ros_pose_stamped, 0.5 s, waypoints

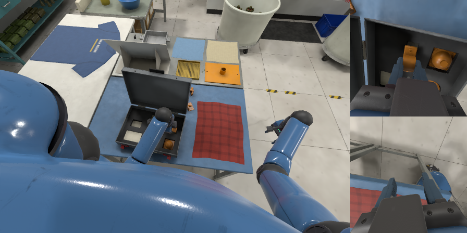R 547 -396 88, -1 0 -100, -81 -58 0, 58. L 405 165 83, 17 -4 -98, -98 -13 -17, 25. Base. Camera 91 21 888, 44 16 -89, 34 -94 0
right_pose: {position: {x: 0.5474, y: -0.3960, z: 0.0880}, orientation: {x: 0.889, y: -0.457, z: -0.003, w: 0.000}}
right_gripper: {position: 0.0580}
left_pose: {position: {x: 0.4052, y: 0.1650, z: 0.0828}, orientation: {x: -0.748, y: 0.658, z: -0.079, w: 0.043}}
left_gripper: {position: 0.0250}
base: {forward: 0.0000, left: 0.0000, turn_left: 0.000}

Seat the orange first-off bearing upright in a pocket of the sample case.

right_pose: {position: {x: 0.5476, y: -0.3954, z: 0.0883}, orientation: {x: 0.890, y: -0.457, z: -0.003, w: 0.000}}
left_pose: {position: {x: 0.4059, y: 0.1616, z: 0.0681}, orientation: {x: -0.747, y: 0.657, z: -0.085, w: 0.045}}
left_gripper: {position: 0.0181}
